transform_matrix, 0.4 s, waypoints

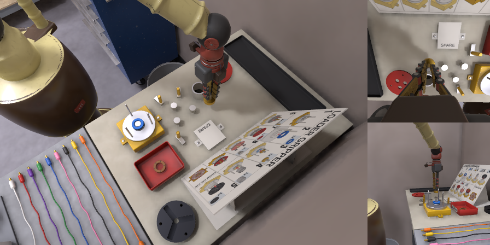R 707 211 95, 2 0 -100, -40 -92 -1, 12. Base. Camera 851 -189 784, -23 35 -91, 89 45 -5
matrix: 0.916 -0.401 0.018 0.707 -0.401 -0.916 -0.001 0.211 0.017 -0.006 -1.000 0.095; gripper: 0.012
base: 0.000 0.000 0.000

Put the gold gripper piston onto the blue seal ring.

matrix: 0.934 -0.358 0.011 0.617 -0.358 -0.934 -0.002 0.113 0.011 -0.002 -1.000 0.163; gripper: 0.000
